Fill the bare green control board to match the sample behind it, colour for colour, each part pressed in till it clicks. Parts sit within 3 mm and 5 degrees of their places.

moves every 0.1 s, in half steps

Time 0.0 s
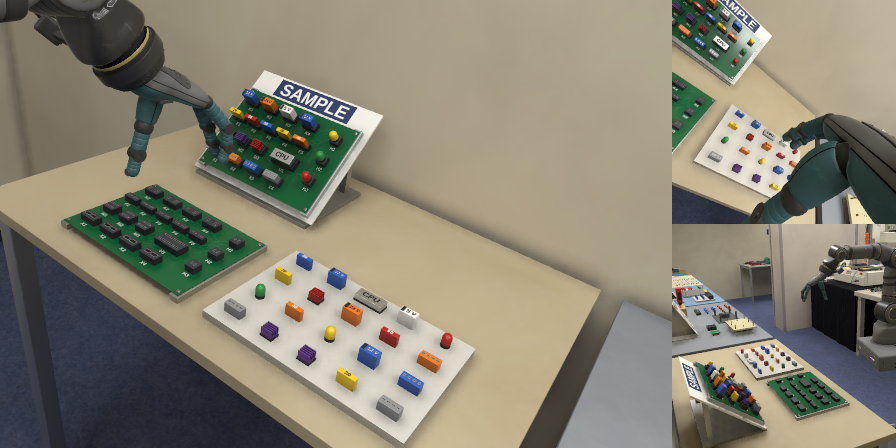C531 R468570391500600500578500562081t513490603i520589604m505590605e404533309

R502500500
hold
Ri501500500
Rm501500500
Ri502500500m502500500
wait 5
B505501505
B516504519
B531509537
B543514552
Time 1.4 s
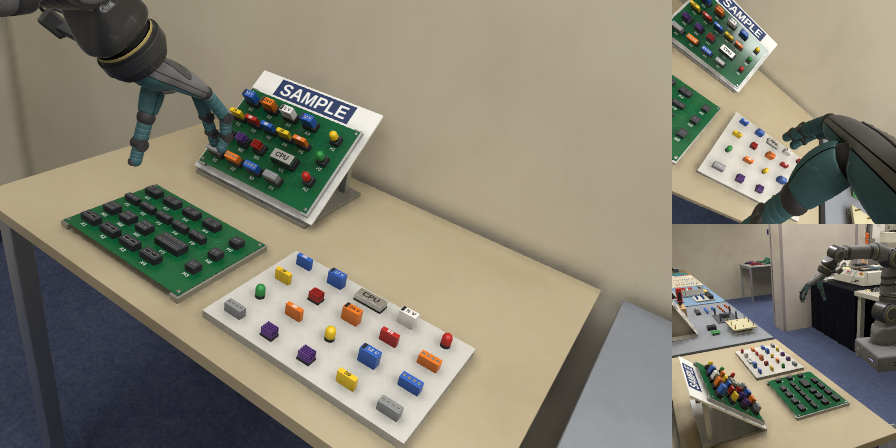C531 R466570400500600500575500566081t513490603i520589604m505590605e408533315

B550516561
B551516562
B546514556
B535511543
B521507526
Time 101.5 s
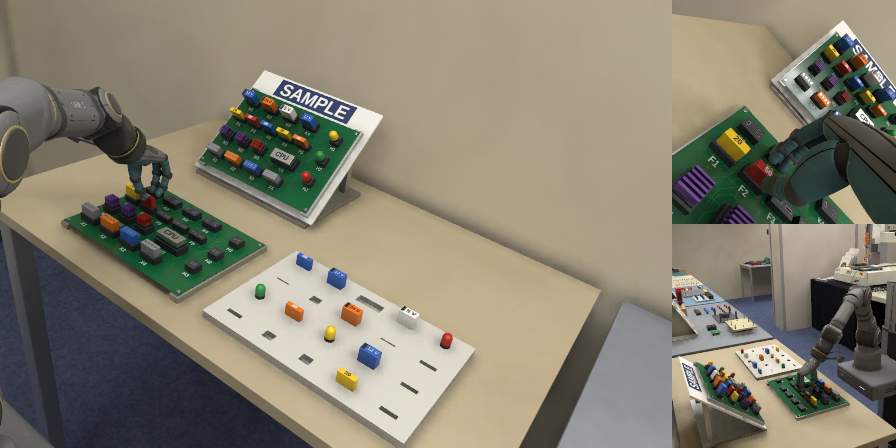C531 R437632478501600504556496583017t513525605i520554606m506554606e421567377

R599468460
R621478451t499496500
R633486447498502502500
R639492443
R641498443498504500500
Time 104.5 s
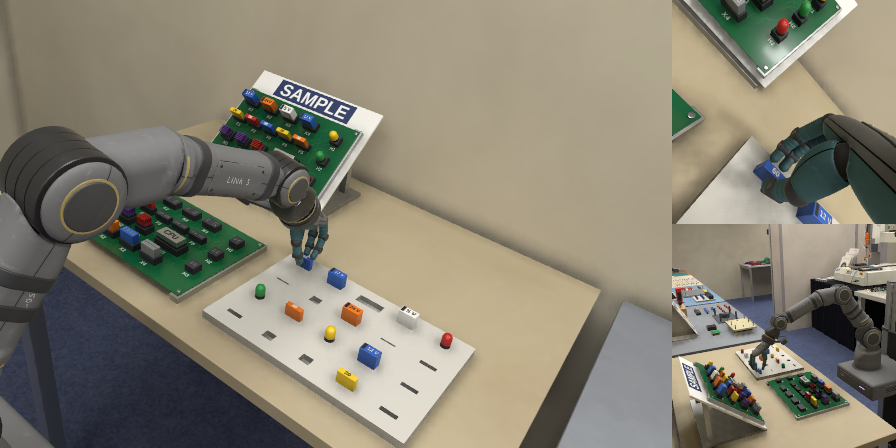C531 R507638449500600500559500581016t513526605i520554606m506554606e447569368

Rt500505500i500494500m500494500
R502504500t500505500i500493500m500494500
Rt500506500i500493500m500494500
Rt500504499i499497499m500498499
R500500498t501512496i498495497m499496497
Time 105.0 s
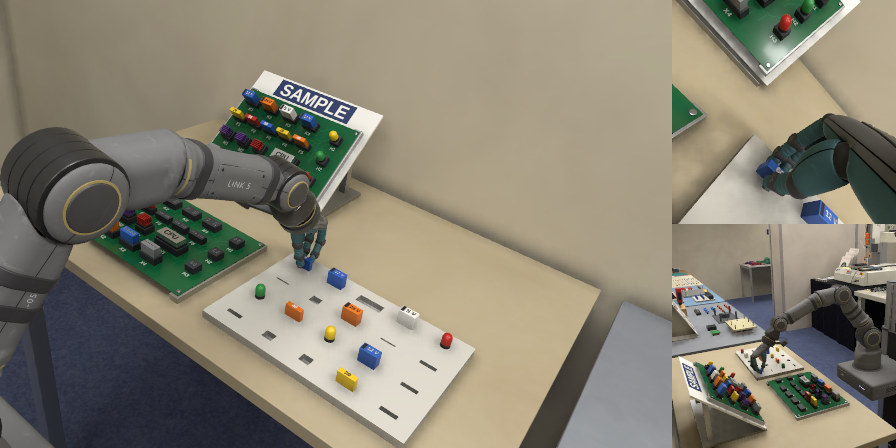C531 R508639450500600501559500581006t513529606i521547607m506547606e447569369

R500492498t502519492i498492496m499493495
R498478500t502520491i498491496m499491495
R480460508t502520492i498489496m499490496
R456450517
R423450528m499490495
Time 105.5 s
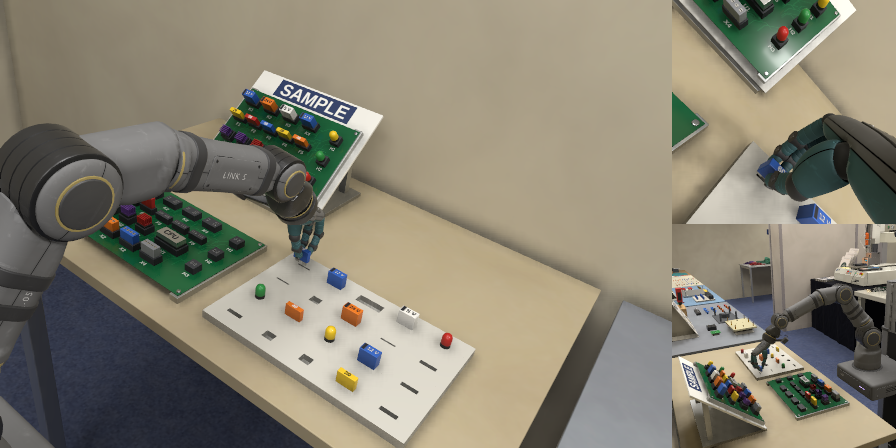C531 R505635450500600501559500581004t512531605i520547606m505548606e445568368

R397458538500502500500
R379468543
R371476545500504500500
R369484547
R369488547
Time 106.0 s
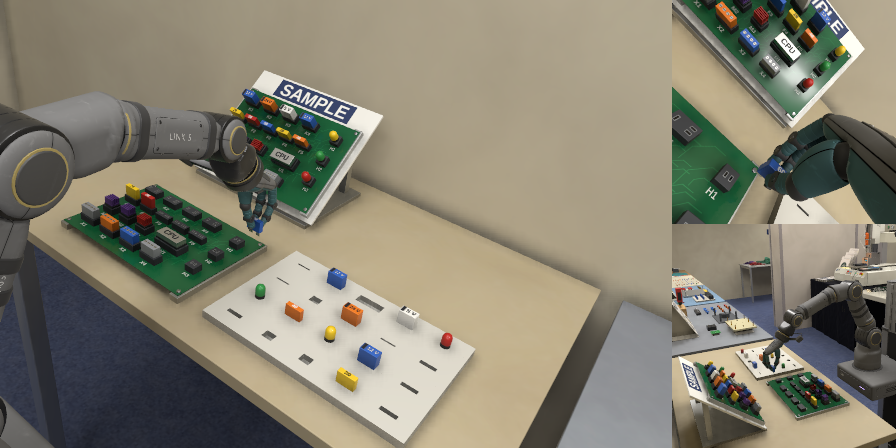C531 R482629459500600501560500580004t512531605i520547606m505547605e434564368

R367494547500502500500
R367498547502504498500
R367504547
R371510545
R387520539502502500500
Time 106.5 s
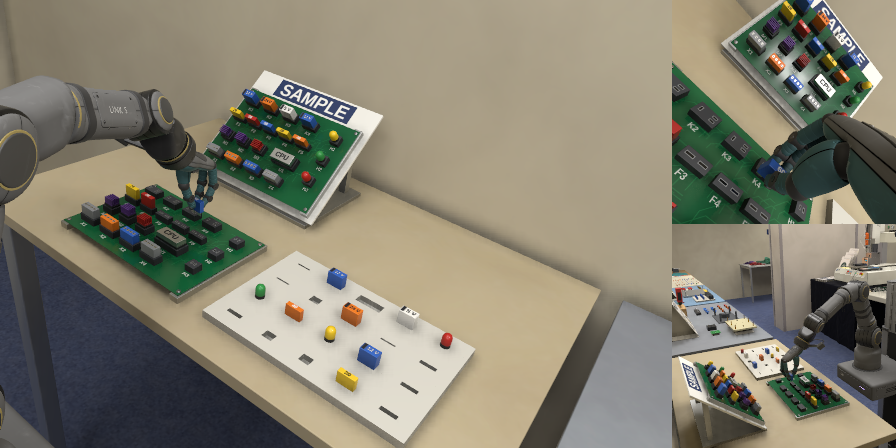C531 R456629468501600501562499579004t512531605i520547606m505547605e426564371

R407526534502502500500
R437526523
R466522511500502500500
R488514504
hold
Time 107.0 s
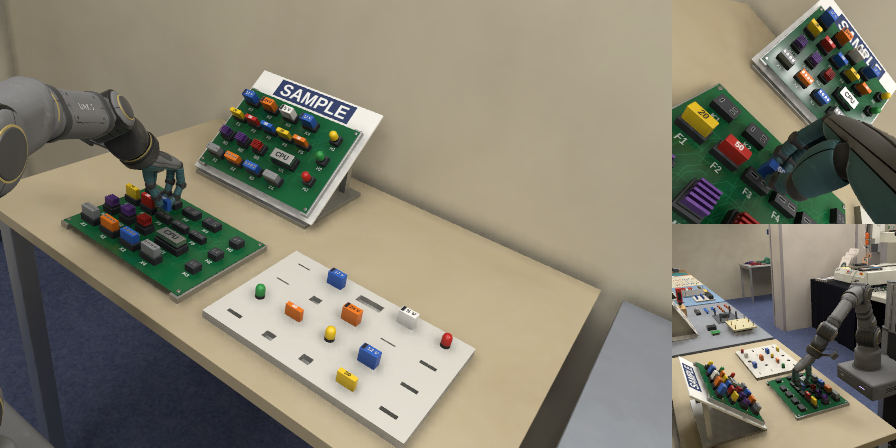C531 R443633473501600502563498578004t512531605i520547606m505547605e422565375

hold
hold
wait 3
R504500498
hold
hold
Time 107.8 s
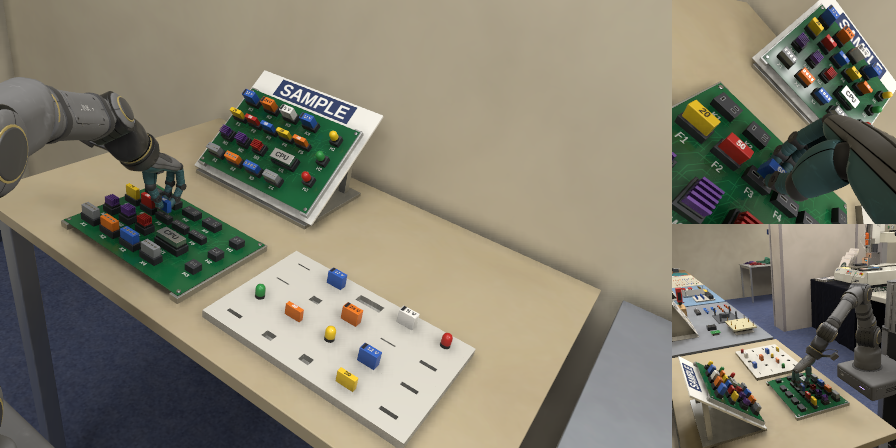C531 R443634473501600501563498578004t512531605i520547606m505547605e422565375

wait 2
R500498500502494500500
R500500500504490502500
R500504500
R500508500
R500514500
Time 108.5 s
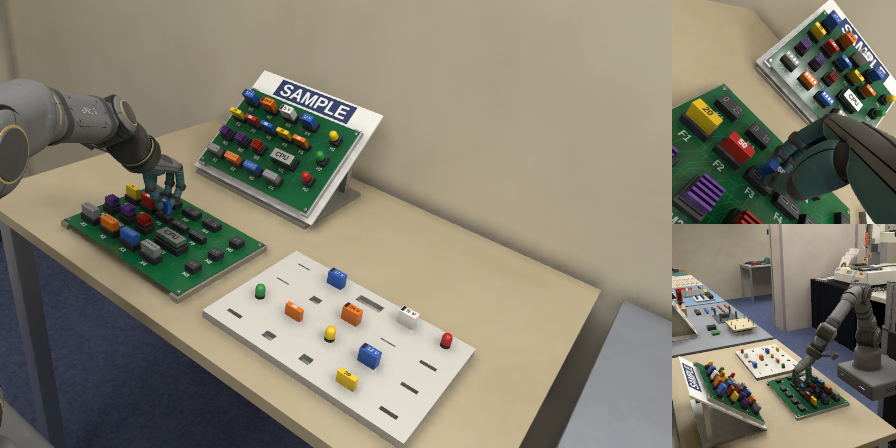C531 R443634473500600503560497580004t512531605i520547606m505547605e423565374

R500520500
R500524500
R502526500m500492497
R502526500
R502520500
